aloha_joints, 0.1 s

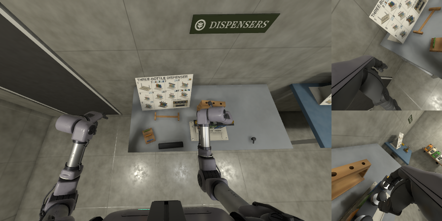R joints 4 -3 103 -40 -98 71, 419 -357 213, -1 0 -100, 17 -99 0, 40, tips 15 20 124, 23 75 126, 5 74 125, -11 40 66, -27 38 59. L joints -6 35 122 29 -88 -2, 394 404 240, -22 22 -95, -92 26 28, 96, tips 15 12 123, 26 -105 124, 5 -106 125, -16 -106 122, -40 -102 103. Torso joints 729. Base. Camera 216 -2 917, 36 -1 -93, -3 -100 0
[-0.112, 0.613, 2.123, 0.510, -1.544, -0.043, 1.00, 0.015, 0.012, 0.123, 0.026, -0.105, 0.124, 0.005, -0.106, 0.125, -0.016, -0.106, 0.122, -0.040, -0.102, 0.103, 0.072, -0.054, 1.796, -0.698, -1.707, 1.247, 0.41, 0.015, 0.020, 0.124, 0.023, 0.075, 0.126, 0.005, 0.074, 0.125, -0.011, 0.040, 0.066, -0.027, 0.038, 0.059, 0.729, 0.000, 0.000, 0.000]

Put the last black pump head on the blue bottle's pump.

[-0.113, 0.612, 2.123, 0.509, -1.545, -0.043, 1.00, 0.015, 0.012, 0.123, 0.026, -0.105, 0.124, 0.005, -0.106, 0.125, -0.016, -0.106, 0.122, -0.040, -0.102, 0.103, 0.066, 0.034, 1.872, -0.617, -1.777, 1.221, 0.44, 0.015, 0.019, 0.124, 0.023, 0.076, 0.126, 0.005, 0.076, 0.125, -0.011, 0.040, 0.066, -0.027, 0.038, 0.060, 0.729, 0.000, 0.000, 0.000]
